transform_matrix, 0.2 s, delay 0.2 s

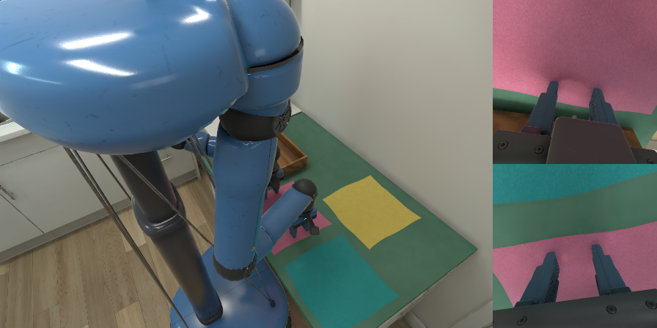R 278 -139 24, 0 0 -100, -100 3 0, 44. L 283 61 23, 0 0 -100, -100 2 0, 44. Base. Camera -97 -540 920, 30 63 -71, 87 -49 -7
right matrix: -0.025 -1.000 -0.002 0.278 -1.000 0.025 -0.002 -0.139 0.002 0.002 -1.000 0.024; gripper: 0.044
left matrix: -0.019 -1.000 0.000 0.283 -1.000 0.019 0.004 0.061 -0.004 0.000 -1.000 0.023; gripper: 0.044
base: 0.000 0.000 0.000

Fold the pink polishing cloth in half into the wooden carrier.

right matrix: -0.025 -1.000 -0.001 0.278 -1.000 0.025 -0.001 -0.139 0.001 0.001 -1.000 0.014
left matrix: -0.028 -1.000 0.001 0.283 -1.000 0.028 0.003 0.061 -0.003 0.000 -1.000 0.014
